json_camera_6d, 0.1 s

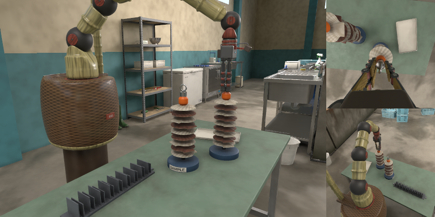R 289 -101 1065, 1 97 24, 48 -22 85, 26. Base. Camera 490, -2 -97 -24
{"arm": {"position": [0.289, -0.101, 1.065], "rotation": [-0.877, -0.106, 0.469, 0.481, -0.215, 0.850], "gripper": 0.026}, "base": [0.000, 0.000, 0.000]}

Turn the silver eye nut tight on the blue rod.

{"arm": {"position": [0.289, -0.101, 1.065], "rotation": [-0.859, -0.115, 0.499, 0.511, -0.210, 0.833], "gripper": 0.016}, "base": [0.000, 0.000, 0.000]}
